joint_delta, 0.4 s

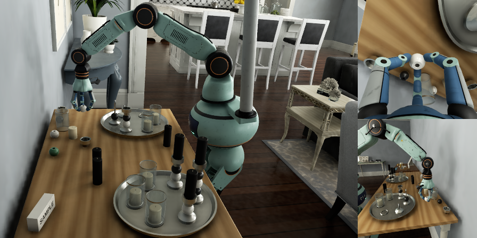R joints 14 49 75 3 48 -114, 575 -147 68, 0 0 -100, -14 99 0, 30, tips 0 -23 146, 20 11 146, -20 12 146. Torso joints 280. Base. Camera 488 1328 650, -24 -89 -39, -97 22 9

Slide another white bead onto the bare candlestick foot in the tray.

R532369700507436449484t500509496i490494495m510493495 B500500500
